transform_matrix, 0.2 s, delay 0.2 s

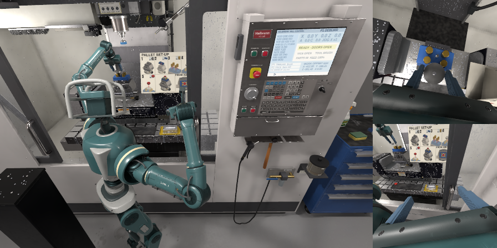R 334 -210 1453, 52 76 -39, 85 -50 17, 110. L 385 596 1461, 30 32 -90, 73 -68 1, 51. Base. Camera -171 -826 1886, 55 63 -55, 74 -67 -3
right matrix: 0.067 0.850 0.523 0.334 0.425 -0.499 0.756 -0.210 0.903 0.171 -0.395 1.453; gripper: 0.110
left matrix: 0.612 0.729 0.305 0.385 0.657 -0.684 0.316 0.596 0.439 0.007 -0.898 1.461; gripper: 0.051
base: 0.000 0.000 0.000

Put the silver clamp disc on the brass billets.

right matrix: 0.067 0.850 0.522 0.334 0.425 -0.498 0.756 -0.210 0.903 0.171 -0.395 1.453
left matrix: 0.609 0.728 0.315 0.416 0.651 -0.686 0.326 0.630 0.453 0.006 -0.891 1.457; gripper: 0.041
